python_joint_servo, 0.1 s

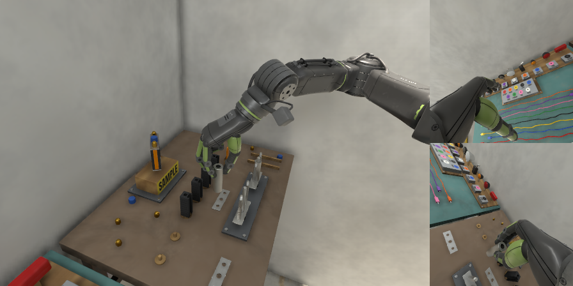R joints 90 79 -84 122 75 -62 31, 445 -299 211, 1 0 -100, 96 28 1, 12, tips 15 33 124, 25 59 126, 6 61 125, -10 43 56, -22 42 51. L joints 86 54 -44 98 69 -103 31, 511 320 382, 0 0 -100, -100 0 0, 96, tips 15 12 123, 21 -106 124, 4 -106 125, -13 -107 122, -28 -104 102. Torso joints 438. Base. Camera 401 137 547, 11 -85 -52, -99 -14 3
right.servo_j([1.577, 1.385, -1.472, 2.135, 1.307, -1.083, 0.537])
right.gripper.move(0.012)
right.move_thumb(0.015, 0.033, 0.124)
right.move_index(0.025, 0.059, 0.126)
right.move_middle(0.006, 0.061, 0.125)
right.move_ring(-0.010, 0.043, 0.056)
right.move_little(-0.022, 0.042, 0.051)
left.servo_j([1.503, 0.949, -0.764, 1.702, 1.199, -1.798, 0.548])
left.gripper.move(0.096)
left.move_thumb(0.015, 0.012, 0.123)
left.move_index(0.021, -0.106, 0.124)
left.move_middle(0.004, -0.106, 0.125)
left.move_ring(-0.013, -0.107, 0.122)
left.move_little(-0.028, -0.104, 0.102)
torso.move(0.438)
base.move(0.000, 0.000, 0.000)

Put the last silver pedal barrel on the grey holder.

right.servo_j([1.572, 1.548, -1.449, 2.205, 1.385, -1.071, 0.431])
right.gripper.move(0.000)
right.move_thumb(0.017, 0.051, 0.117)
right.move_index(0.022, 0.047, 0.122)
right.move_middle(0.006, 0.052, 0.121)
right.move_little(-0.021, 0.042, 0.051)
left.servo_j([1.503, 0.948, -0.765, 1.701, 1.198, -1.798, 0.548])
